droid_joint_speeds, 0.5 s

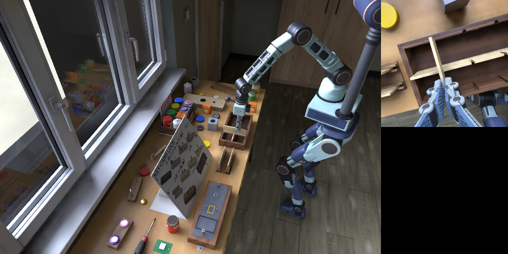R joints -44 43 6 96 -7 42 36, 384 392 103, 1 0 -100, 30 -95 0, 4. Torso joints 355. Base. Camera -166 1540 1214, 46 -59 -66, -80 -59 -3

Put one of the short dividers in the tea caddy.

[0.00, 0.05, -0.01, -0.03, -0.01, -0.02, 0.00, 1.00, 0.000, 0.000, 0.000, 0.000]
